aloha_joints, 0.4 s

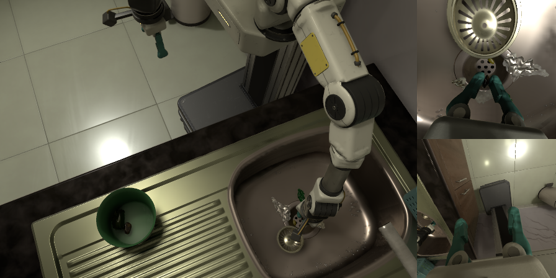R joints -33 19 9 117 -4 44 44, 335 60 1065, 0 0 -100, 0 -100 0, 72. L joints 86 93 10 69 -30 20 -50, 143 571 686, 0 0 -100, 14 -99 0, 8. Torso joints 763. Camera 494 602 1780, -19 -33 -92, -87 49 1
[1.496, 1.623, 0.171, 1.212, -0.530, 0.347, -0.864, 0.11, -0.570, 0.327, 0.158, 2.043, -0.072, 0.776, 0.771, 1.00, 0.763]

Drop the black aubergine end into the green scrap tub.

[1.495, 1.594, 0.168, 1.247, -0.529, 0.339, -0.858, 0.09, -0.570, 0.328, 0.157, 2.044, -0.073, 0.775, 0.771, 1.00, 0.763]
